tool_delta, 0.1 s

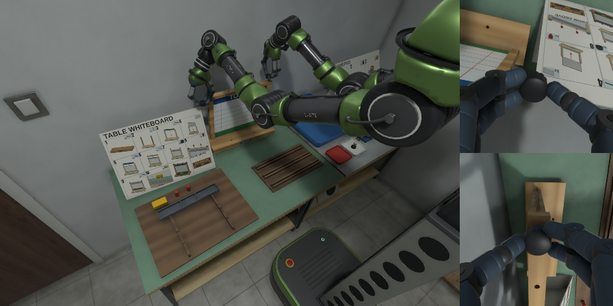R 192 545 1024, 0 100 0, 53 0 -85, 18, tips 0 -19 145, 12 16 147, -12 17 146. L -113 567 825, 0 100 -2, -83 -1 -55, 19, tips 0 18 145, 12 -18 146, -12 -19 146. Base. Camera 874, 1 73 68, 100 -1 0

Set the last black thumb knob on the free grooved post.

R500500500500500500485t500512496i500490496m500490496 L473462472501499486485t500492497i500506498m500506498 B500500500
